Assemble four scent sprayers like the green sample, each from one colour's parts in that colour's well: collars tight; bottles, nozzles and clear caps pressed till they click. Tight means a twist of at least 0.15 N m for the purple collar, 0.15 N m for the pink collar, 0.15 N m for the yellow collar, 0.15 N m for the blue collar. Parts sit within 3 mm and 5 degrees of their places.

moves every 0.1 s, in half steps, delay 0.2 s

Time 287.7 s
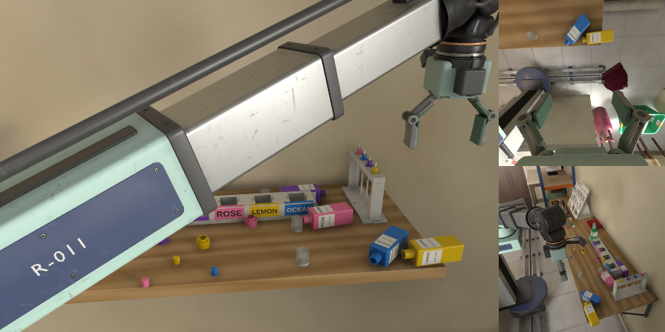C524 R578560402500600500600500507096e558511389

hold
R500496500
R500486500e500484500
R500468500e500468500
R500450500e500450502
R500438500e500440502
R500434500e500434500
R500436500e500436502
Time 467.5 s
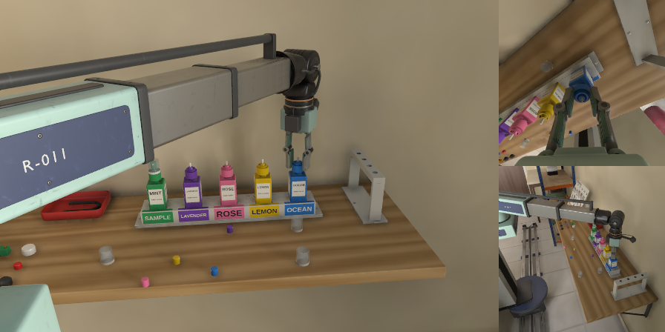C524 R530598477500600500577500437027e516541456

R500504500500654500500
R500504500500654500500
R500504500500652500500
R500504500500652500500
R500504500500652500500
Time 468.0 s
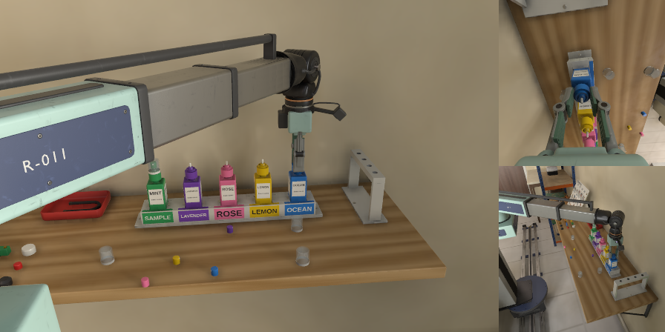C524 R530598477500600500487500401027e516541456

R500504500500654500500
R500504500500654500500
R500504500500654500500
R500504500500644500500
R500504500500602500500
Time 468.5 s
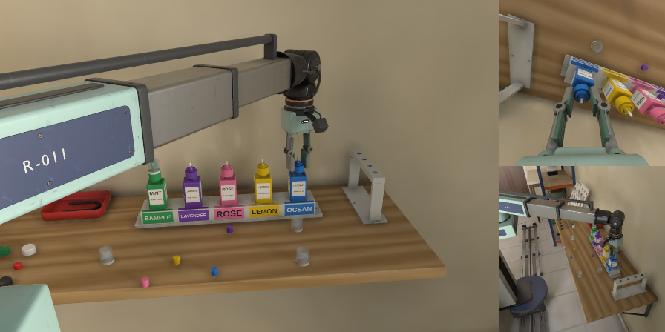C524 R530598477500600500402500479027e517541456

R500504500500554500500
hold
hold
hold
R500500500500500500500
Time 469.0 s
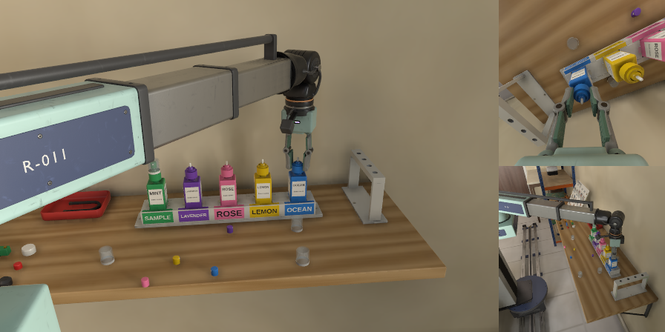C524 R530599477500600500406500535027e517541456

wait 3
R500500500500500500510
R500500500500500500509
hold
hold
R500500500500496500500
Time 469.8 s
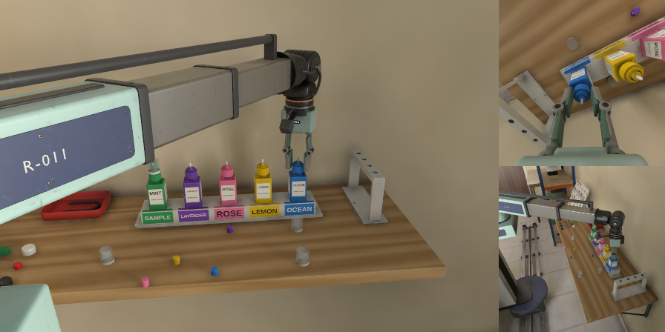C524 R530599477500600500406500535037e517541456

R500502500500458500500
R500502500500410500500
R500502500500372500500
R500500500500354500500
R500498500500350500500
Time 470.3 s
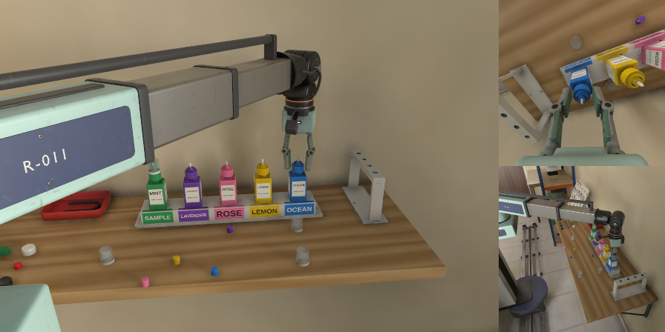C524 R530599477500600500401500516036e517541456

R500498500500350500463
R500498500500388500500
R500500500500436500500
R500500500
R500500500500496500500
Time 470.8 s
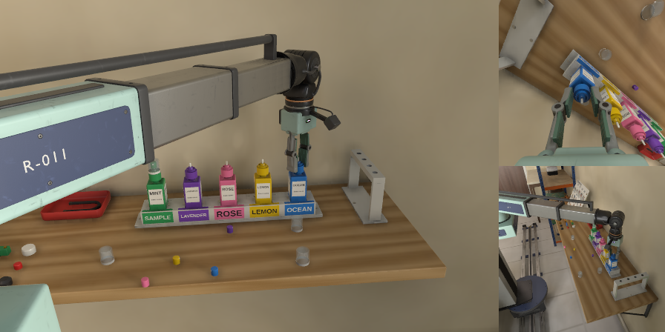C524 R530599477500600500440500420028e516541456

R500500500500534500500
R500500500500576500500
R500502500500610500500
R500502500500624500500
R500502500500628500500
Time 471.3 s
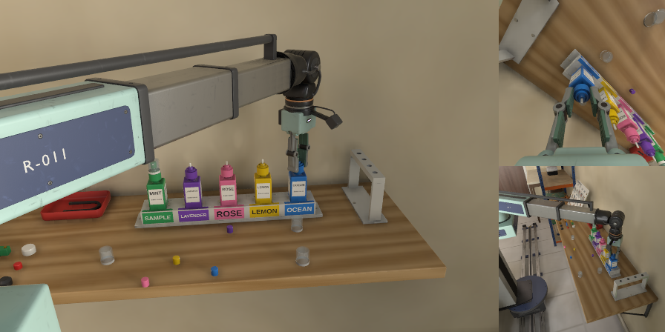C524 R530599477500600500432500427027e516541456

R500502500500628500500
R500502500500596500500
R500502500500554500500
hold
hold
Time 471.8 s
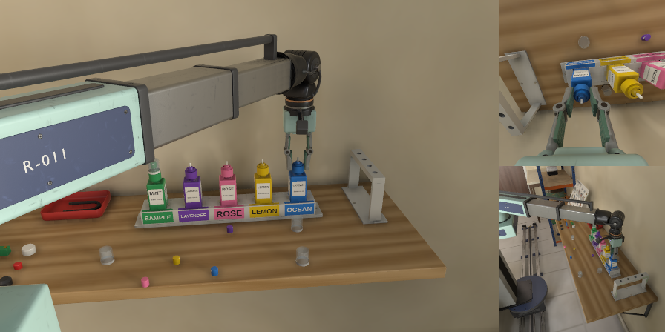C524 R530599477500600500400500507027e517541456

hold
R500502500500502500512
hold
hold
hold
hold
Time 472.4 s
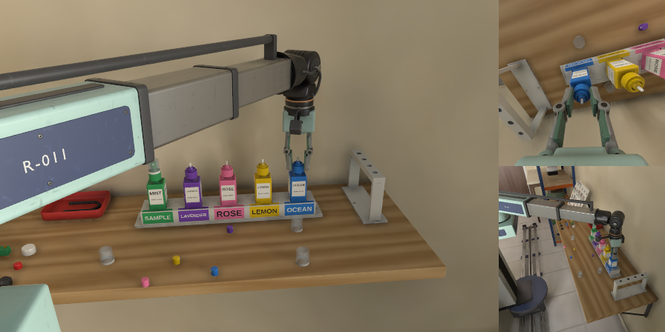C524 R530599477500600500401500515033e517541456

hold
R500472500
R498446498500498500500
R486420494500484500500
R470416485500464500496
R450434475500440500500
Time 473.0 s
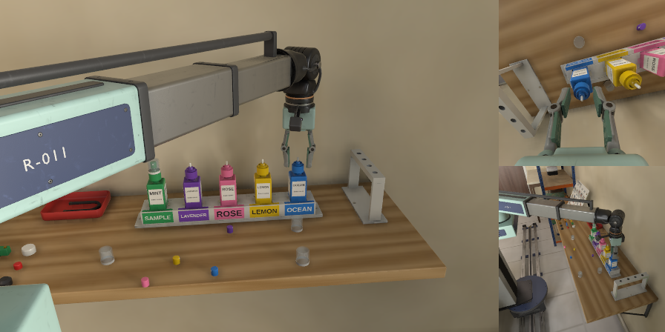C524 R530595477500600500401500515040e516538456

R435458467500424500494
R427480463500412500500
R425490463500410500497
R425496463500408500500
R425500465500408500500
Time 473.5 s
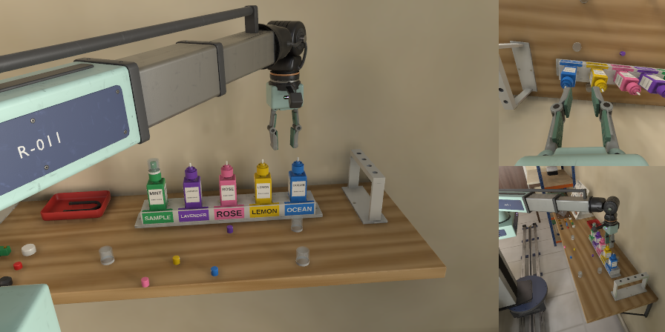C524 R518583471500600500406500467031e504527448

R425512463500408500500
R425526463500410502495
R427554465500412502500
R433578467500418500500
R445602473500432500500
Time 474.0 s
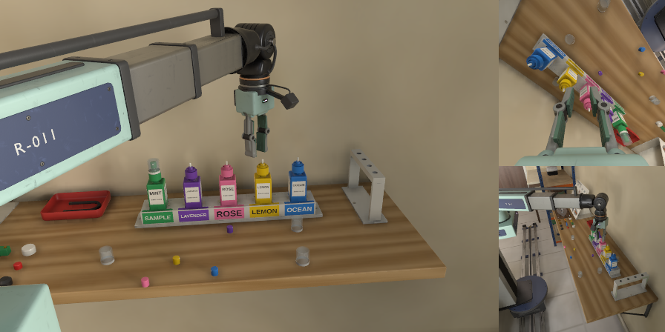C524 R502585463500600500447500415025e489530440

R456612479500446500500
R466620483500458500500
R472618485500464500497
R476602488500472500500
R482578492500480500500
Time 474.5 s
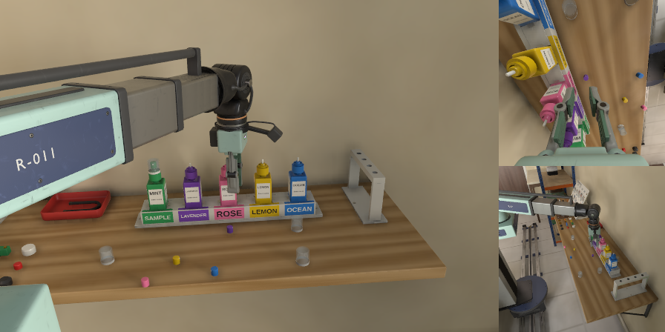C524 R492607458500600500489500401025e480550435

R490548494500488500500
R496526498
R498510498
hold
hold
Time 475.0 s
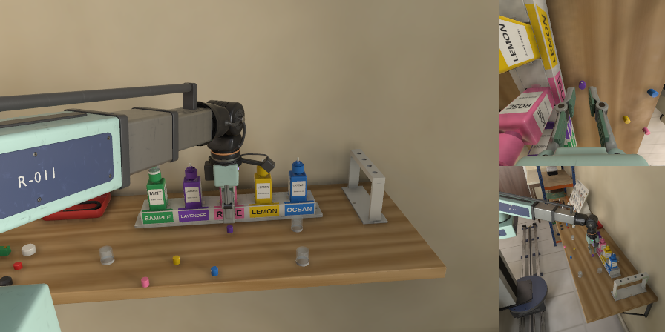C524 R489620456500600500501500400022e478559434

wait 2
R500516500
R500530500
R500540500
R502538500
R500528500500498500500
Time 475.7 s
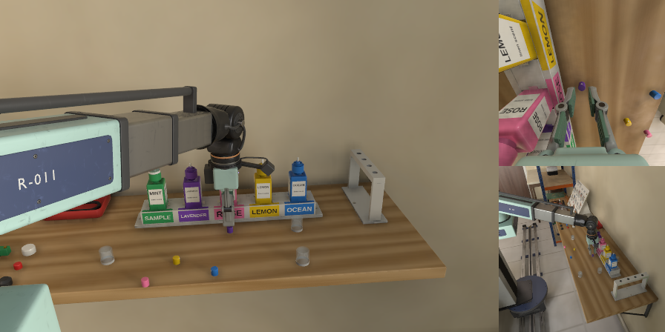C524 R488624456500600500501500400022e478563434

hold
R500506500
hold
R500500500500500500477
R500500500
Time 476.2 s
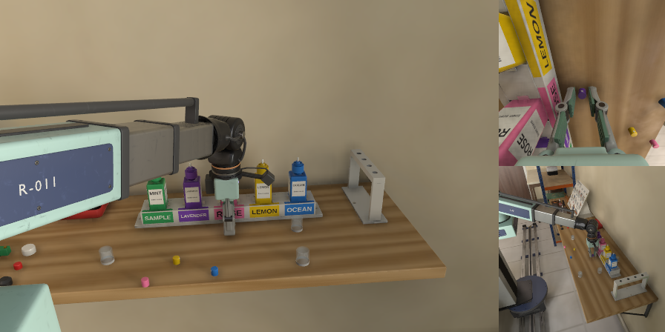C524 R489628456500600500502500400022e478566434

hold
hold
hold
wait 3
R500474500
R500446500500502500500
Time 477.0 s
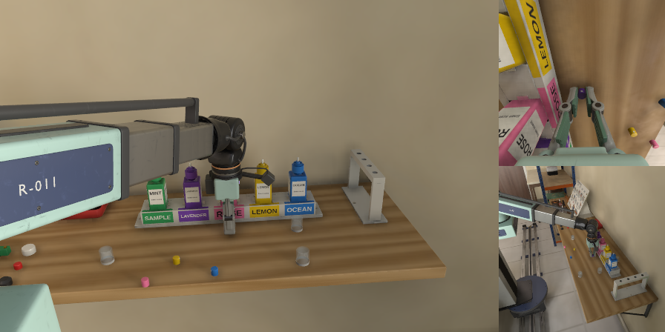C524 R489628456500600500502500400013e478566434

R498412502500506500500
R494392504500512500500
R490382508500520500500
R486378510498526500500
R484378512498532502500
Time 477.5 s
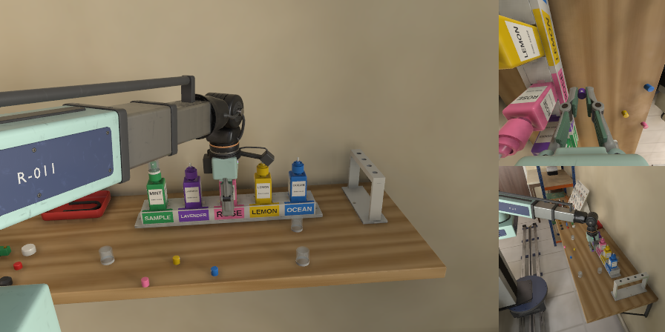C524 R488613457500600500498500400013e478555434

R480378516500540502500
R470386521500556500500
R461400529500572500500
R453430535500588500500
R451460539500596500500
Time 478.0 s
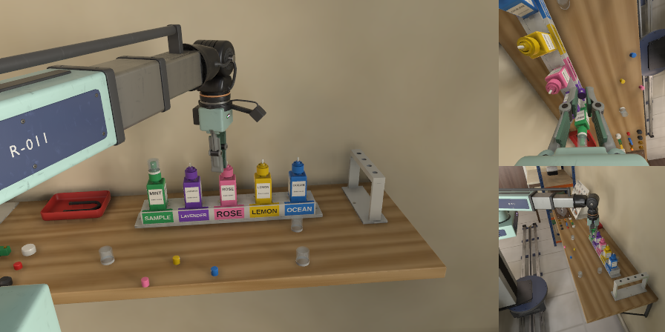C524 R483586460500600500463500407013e473530437

R447484539500600500500
R447500539500600500500
R449510537500600500500
R453520535500594500500
R463530527500574502500
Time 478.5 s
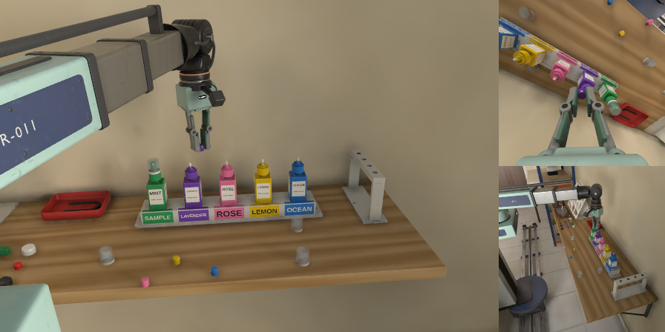C524 R472581468500600500411500454013e464526445

R476534520502550500500
R486528510502526500500
R492518504502512500500
hold
R500502500500502500500
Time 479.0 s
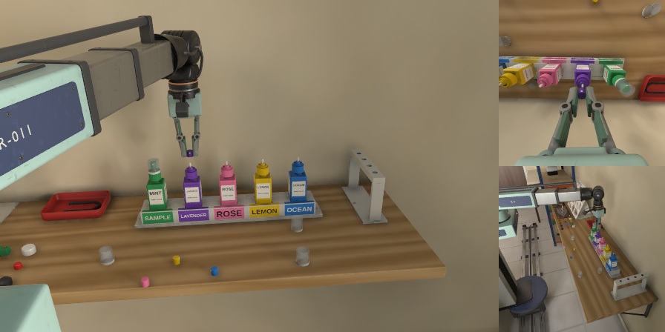C524 R466587473500600500401500489013e460531448

hold
hold
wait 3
R500512500500500502500
R500524500
R500530500502500502500
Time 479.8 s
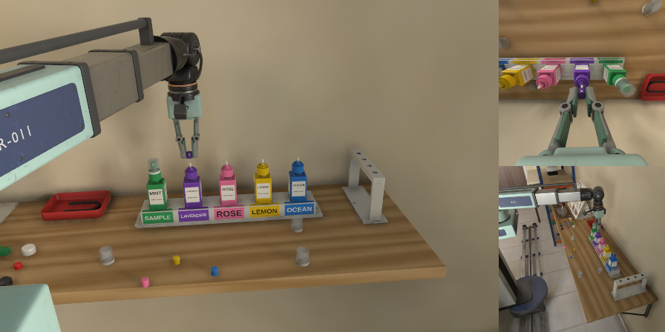C524 R466587473500600500400500490013e460531448

R500524500
R500514500
R500510500
hold
hold
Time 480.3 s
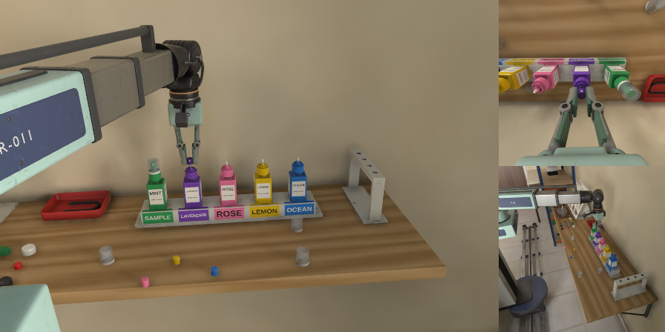C524 R466591473499600502400499490013e460534448

R500516502498500500500
R500524502496500498500
R500530502
R500532502
R502528502
hold
R500522502
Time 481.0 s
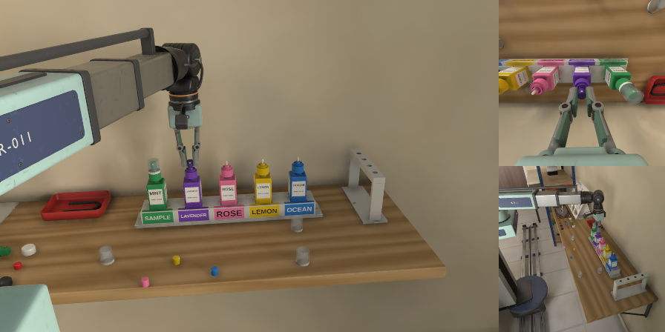C524 R466592473500600500400500490013e460536449

R500514502
R500506500
R500502500
hold
R500500500
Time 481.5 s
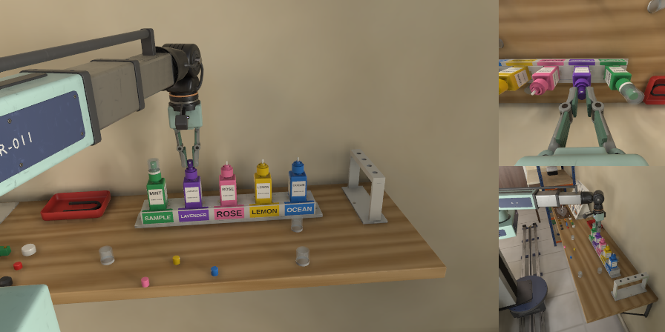C524 R466593473500600500400500490013e460536449

hold
hold
R500500500500500500511
hold
hold
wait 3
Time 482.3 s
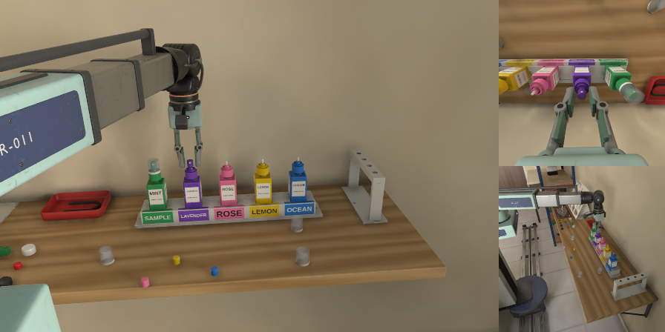C524 R466593473500600500400500490024e460536449

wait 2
R500472498
R498444490500498500500
R489432458498490498500
R478442420494480496503
R468464387492472496500
R464478373490468496500
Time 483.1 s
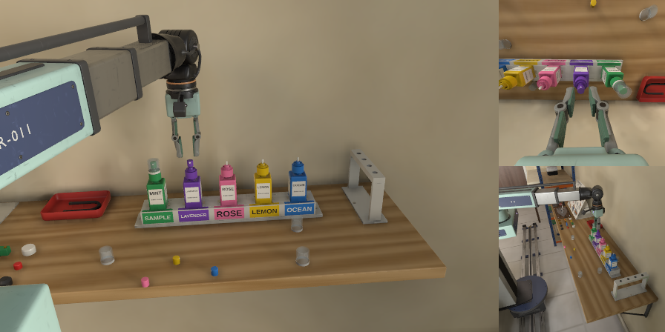C524 R465583467501600499401501485024e458528444

R463492369490468496500
R461500369490468496500
R463512369490468496500
R464528373488470496500
R468554385490472498500
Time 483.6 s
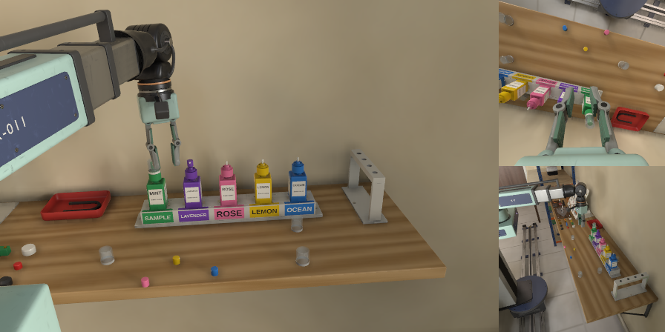C524 R458581442505600494406502465027e450526424

R472578399490476498500
R478600420492480498500
R481614436494484498503
R485624450494488500500
R487622458496490500500
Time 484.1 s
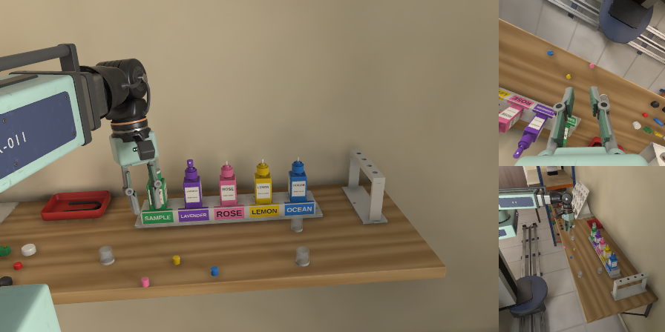C524 R452595420509599488415501448027e442536404

R491606466496492500500
R492580476
R496550484
R498528492500498500500
R498512496
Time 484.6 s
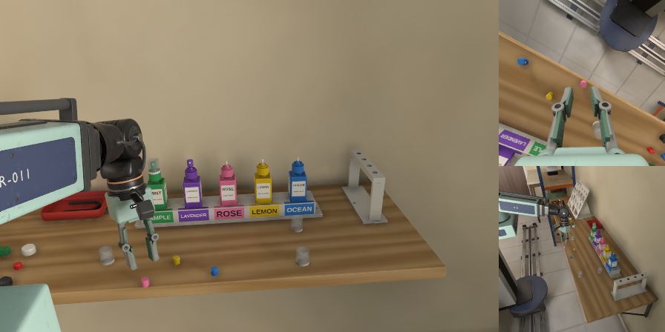C524 R449618412510598486418500442030e439555397

hold
hold
R500500500
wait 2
R500516500
R500530500
R500540500
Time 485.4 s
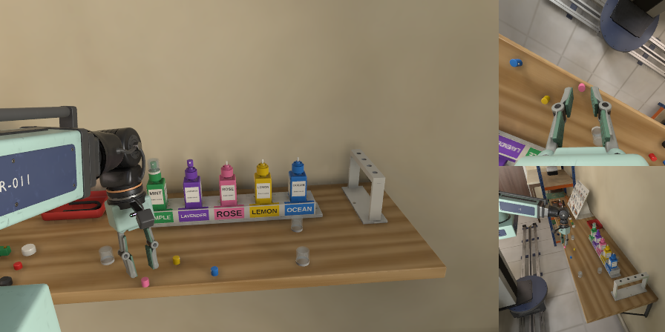C524 R449620411510598486419500442030e438558396

R500538502
R500526500
R500514500
hold
R500502500
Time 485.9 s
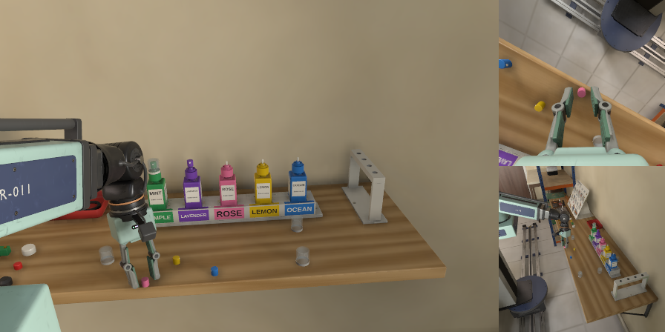C524 R449628411510598486419500442030e438564396

R500502500500500500470
hold
R500500500
hold
hold
hold
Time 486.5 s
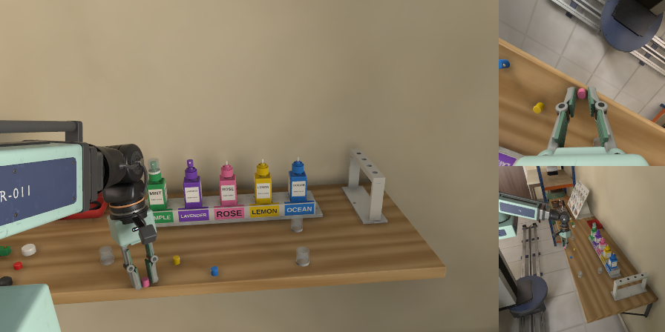C524 R449628411510598486419500442013e438564396

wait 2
R500470500
R502438502500498502500
R506404510500484504500
R514388520500468506500
R519378532500452510500
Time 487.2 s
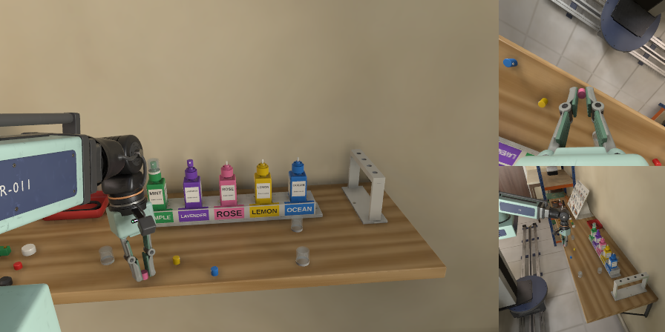C524 R449622412510599486419500441013e438561396

R525374539500442512500
R531378549500430512500
R535386555500418514500
R539402563500406514500
R543422569502398516500
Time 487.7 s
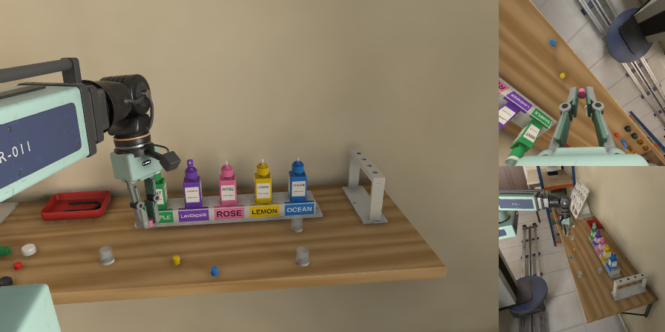C524 R455594420507599490453494412013e445537402

R545444571504392514500
R547460573506390514500
R547474573506390512500
R547484573508392510500
R545492573510390508500
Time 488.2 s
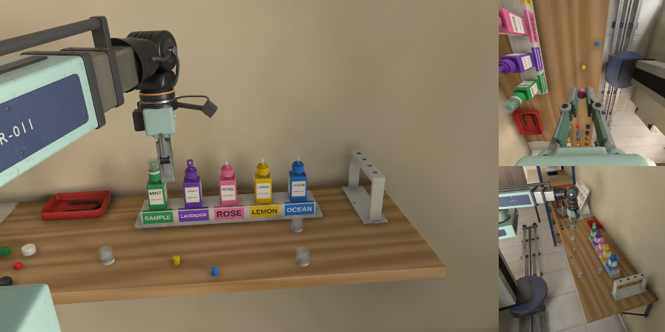C524 R464581435501600496529495404013e455526414

R545496571512390506500
R545500571512390506500
R545502571512392504500
R547504573514392502500
R547504571514392502500
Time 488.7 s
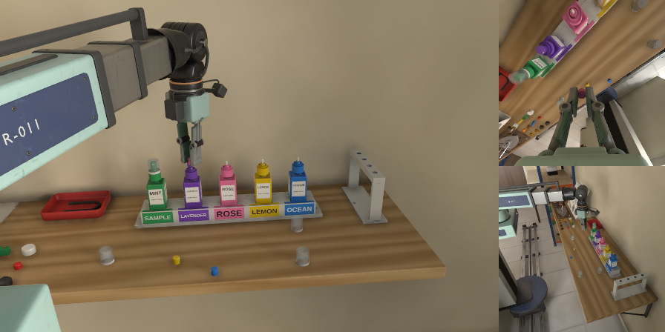C524 R472580449497600502585504447013e464525423

R545506571516392500500
R545508571516392498500
R545512571518394496500
R541516567518398496500
R533524553516418496500
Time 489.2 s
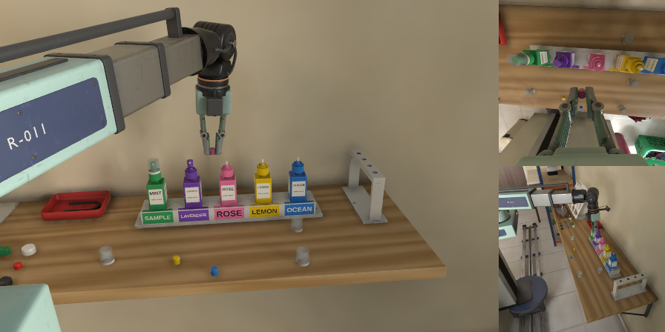C524 R483582466491599509595505532013e478527438

R523528534512444498500
R514524518506468498500
R506516510
hold
R500502502500498500500
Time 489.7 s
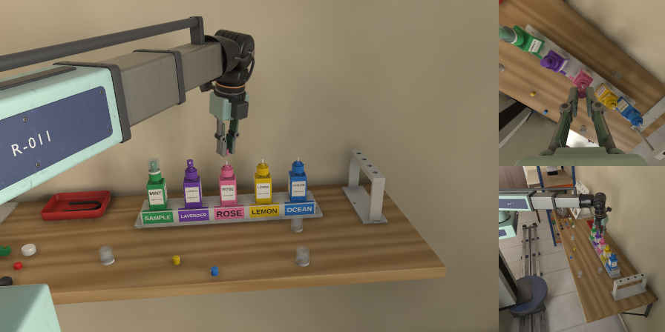C524 R488587473488599513574500567013e484531443

R500500500
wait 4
R500512498502500500500
R502522498502500502500
R502528498
R502524500
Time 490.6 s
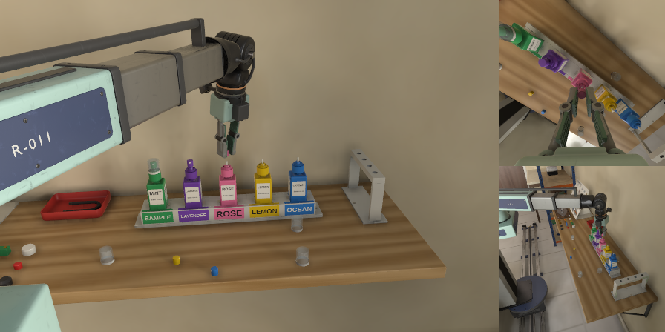C524 R488587473488599513573500568013e484532444

R500516500
hold
hold
R500514500
R500522502498500498500
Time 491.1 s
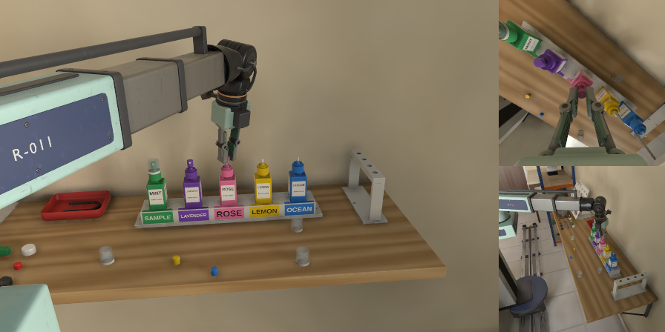C524 R488591473487598514573500568013e485535443

R500528502
R500532502
R500532502
hold
R500520502
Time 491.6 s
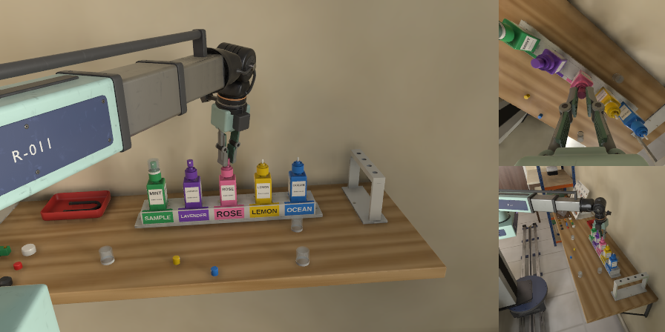C524 R488592474488598514573499568013e485536443

R500514500
R500506500
R500502498
R500500498
hold
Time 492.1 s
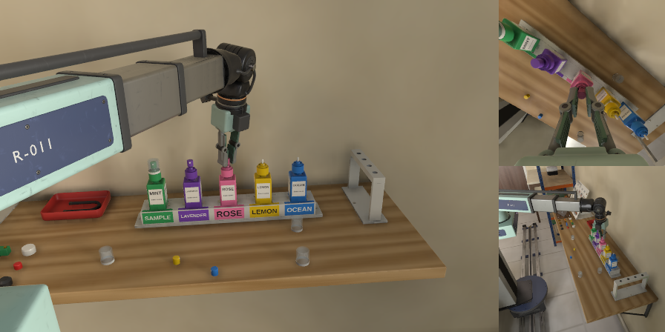C524 R488593474488598513573500568013e484536443

hold
R500500498498500500512
hold
hold
hold
hold
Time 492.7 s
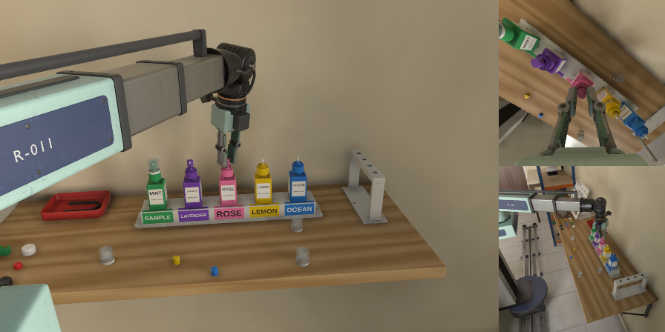C524 R488593473488598513573500568025e484536443

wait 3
R500470498
R494442492500502498500
R477430460498504496500
R455442425494508494503
R438464395490512494500
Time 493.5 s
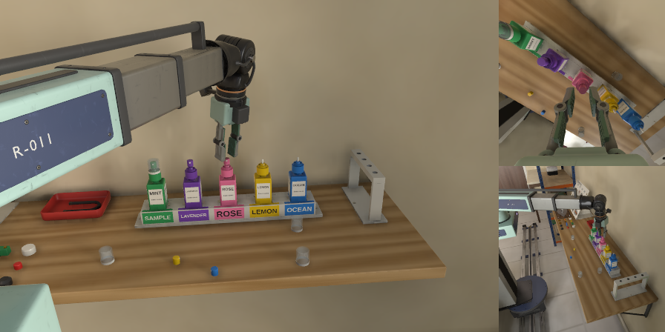C524 R488587473489599513574500568025e484533443

R432482383488514494500
R430500379488514494500
R432518381490512492500
R438546391490510492500
R446576405492510494500
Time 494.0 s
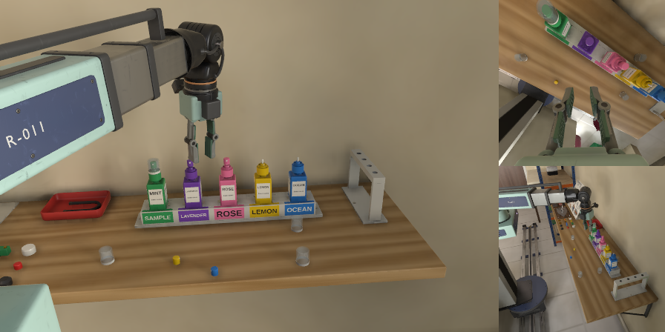C524 R473581448495600506580500560028e467526421

R457604427492508496500
R467620445494506496500
R477628458496504498500
R481628466496504498500
R485610474498504498500
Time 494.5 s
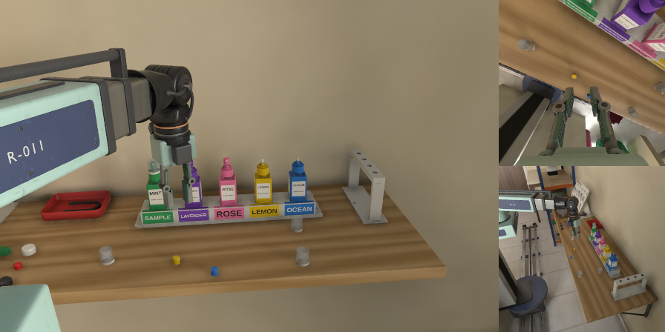C524 R464603432499600501583500556028e456544408

R488586480
R492556488
R496530492
R498512498
hold
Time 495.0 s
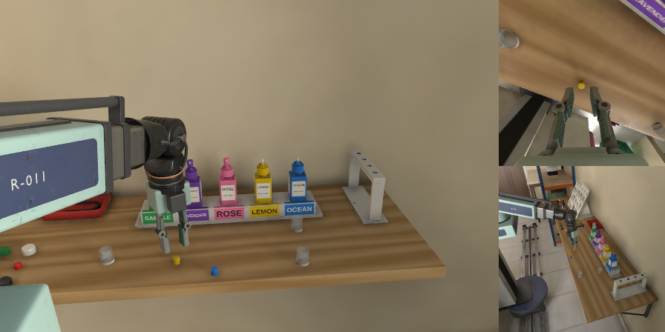C524 R462620428500600500584500554028e454558404

hold
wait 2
R500516500
R500530500
R500542500
R500538500
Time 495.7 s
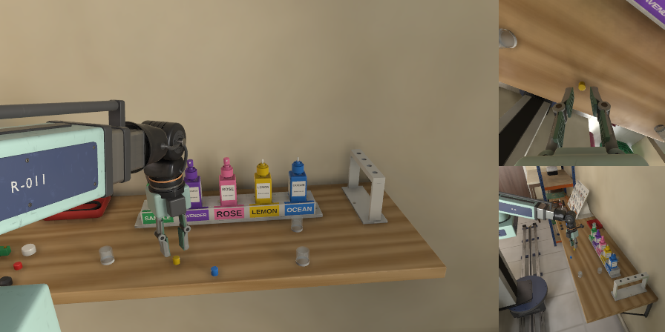C524 R462622428500600500584500554028e454558404

R500528500
R500514500
hold
hold
R500500500500500500472
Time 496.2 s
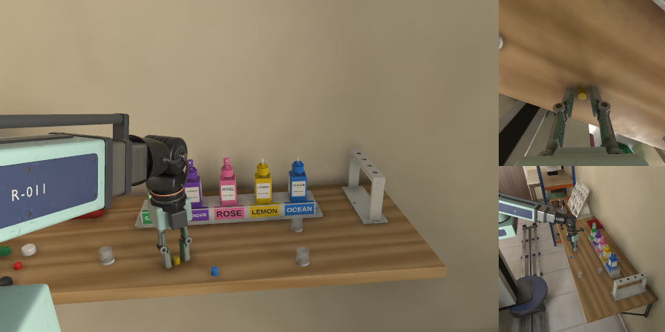C524 R462628428500600500584500554028e454564405

hold
hold
hold
hold
hold
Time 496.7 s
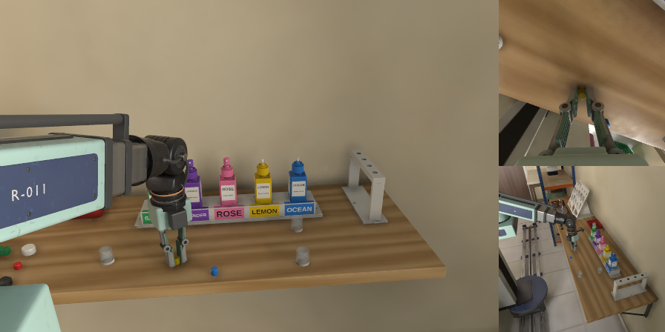C524 R462628428500600500584500554013e454564405

R502470500
R506440504500506500500
R526418525500524500500
R547416549498546500500
R571424573498568500500
R582430586500580500500
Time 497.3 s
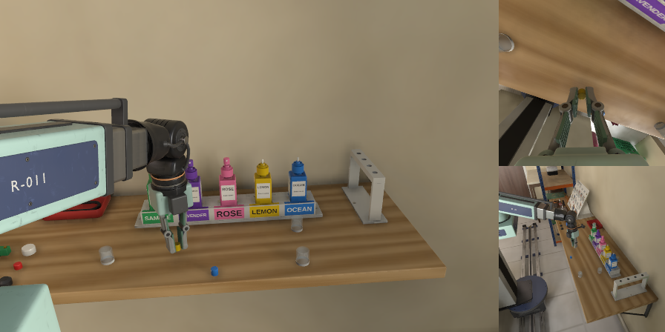C524 R464618430500600500588500548013e455558405

R588434590500584500500
R590436590500586500500
R588438590500586500500
R588440590500586498500
R588438590500584498500
